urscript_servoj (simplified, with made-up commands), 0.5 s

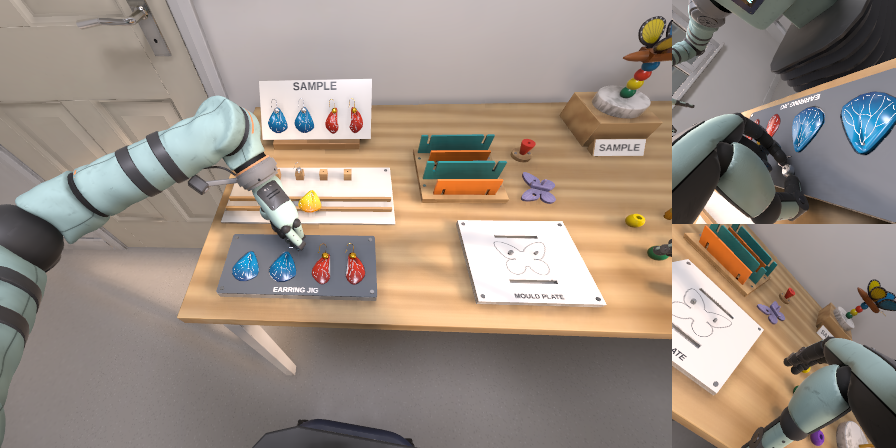R joints -16 86 41 136 95 -82 66, 418 -373 92, 0 0 -100, 100 0 0, 81, tips 13 -10 103, 18 89 104, 3 90 105. L joints 70 58 -48 98 149 -103 -43, 465 146 18, -6 -7 -100, 59 80 -9, 9, tips 14 -23 91, 15 -53 91, 6 -37 56. Torso joints 131. Base. Head 9 38. Camera 223 12 426, 57 12 -81, 14 -99 -4
right: servoj([-0.2872, 1.4968, 0.7226, 2.3708, 1.6570, -1.4310, 1.1495])
right: rq_move(0)
right: set_thumb([0.013, -0.010, 0.103])
right: set_index([0.018, 0.089, 0.104])
right: set_middle([0.003, 0.090, 0.105])
left: servoj([1.2180, 1.0195, -0.8377, 1.7148, 2.6042, -1.7975, -0.7591])
left: rq_move(227)
left: set_thumb([0.014, -0.023, 0.091])
left: set_index([0.015, -0.053, 0.091])
left: set_middle([0.006, -0.037, 0.056])
set_torso([0.131])
set_base([0.000, 0.000, 0.0000])
set_head([0.1514, 0.6609])

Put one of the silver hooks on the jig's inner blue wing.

left: servoj([1.2343, 1.0274, -0.8368, 1.7208, 2.6220, -1.8036, -0.7446])
left: rq_move(225)
left: set_index([0.014, -0.054, 0.091])
left: set_middle([0.006, -0.037, 0.061])
set_head([0.1503, 0.6614])
